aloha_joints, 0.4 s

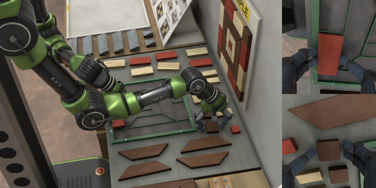R joints -9 15 81 -13 -59 -160, 626 -153 19, 0 0 -100, -99 13 0, 56, tips 0 -37 145, 12 36 147, -12 36 147. L joints -60 -15 117 -32 -78 -117, 292 -46 30, 0 -9 -100, 100 0 0, 40, tips 0 28 145, 12 -29 147, -12 -29 146. Torso joints 649. Base. Camera 323 -1066 1107, 5 72 -69, 99 -14 -8
[-1.054, -0.259, 2.038, -0.567, -1.356, -2.048, 0.32, 0.000, 0.028, 0.145, 0.012, -0.029, 0.147, -0.012, -0.029, 0.146, -0.162, 0.269, 1.420, -0.220, -1.022, -2.799, 0.45, 0.000, -0.037, 0.145, 0.012, 0.036, 0.147, -0.012, 0.036, 0.147, 0.649, 0.000, 0.000, 0.000]

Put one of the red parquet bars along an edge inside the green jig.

[-1.053, -0.259, 2.035, -0.567, -1.353, -2.046, 0.30, 0.000, 0.029, 0.145, 0.012, -0.030, 0.147, -0.012, -0.029, 0.146, -0.162, 0.269, 1.421, -0.220, -1.022, -2.799, 0.37, 0.000, -0.032, 0.145, 0.012, 0.031, 0.147, -0.012, 0.031, 0.147, 0.649, 0.000, 0.000, 0.000]
